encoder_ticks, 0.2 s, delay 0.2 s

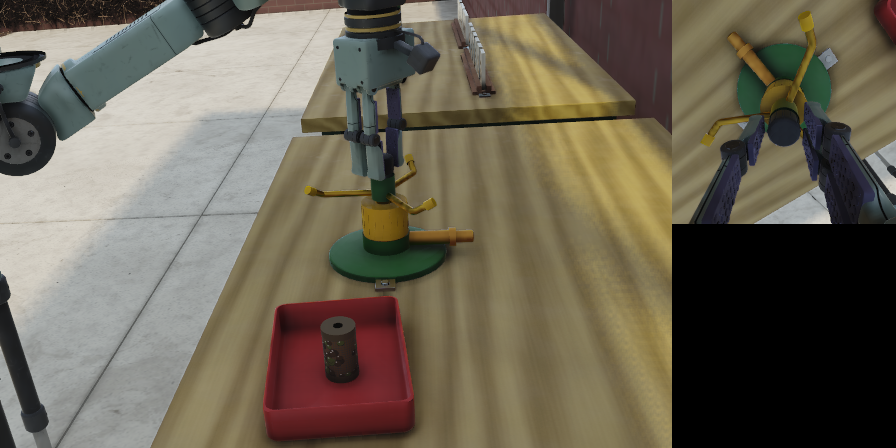R joints 0 116 86 75 66 100 -13, 655 -375 133, 0 0 -100, -90 -43 0, 36. Torso joints 547. Base. Camera 339 -1166 431, 28 87 -41, 94 -34 -8
2051,3366,3032,2898,2796,3182,1897,36,547,0,0,2048

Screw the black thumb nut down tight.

2052,3373,3040,2896,2788,3179,1319,36,546,0,0,2048
